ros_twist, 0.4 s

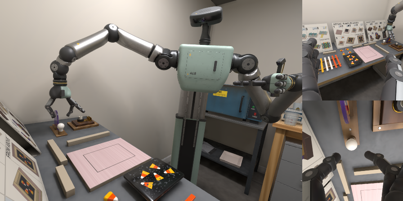R 385 -714 113, 0 1 -100, -79 62 0, 46, tips 0 -33 145, 23 102 129, 0 31 147, -23 101 131. L 425 137 346, 47 -88 -7, -88 -47 -5, 126, tips 0 76 145, 23 -74 147, 0 -74 147, -23 -74 147. Base. Camera 1000 -162 338, -98 -14 -17, -16 98 8

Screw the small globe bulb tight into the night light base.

right_twist: {linear: {x: 0.003, y: -0.001, z: -0.045}, angular: {x: 0.00, y: 0.00, z: 0.03}}
right_gripper: {position: 0.046}
right_thumb: {thumb_x: 0.000, thumb_y: 0.000, thumb_z: 0.000}
right_index: {index_x: 0.000, index_y: 0.000, index_z: 0.000}
right_middle: {middle_x: 0.000, middle_y: 0.000, middle_z: 0.000}
right_ring: {ring_x: 0.000, ring_y: 0.000, ring_z: 0.000}
left_twist: {linear: {x: 0.000, y: -0.001, z: 0.000}, angular: {x: 0.00, y: 0.00, z: 0.00}}
left_gripper: {position: 0.126}
left_thumb: {thumb_x: 0.000, thumb_y: 0.000, thumb_z: 0.000}
left_index: {index_x: 0.000, index_y: 0.000, index_z: 0.000}
left_middle: {middle_x: 0.000, middle_y: 0.000, middle_z: 0.000}
left_ring: {ring_x: 0.000, ring_y: 0.000, ring_z: 0.000}
cmd_vel: {linear: {x: 0.000, y: 0.000}, angular: {z: 0.000}}
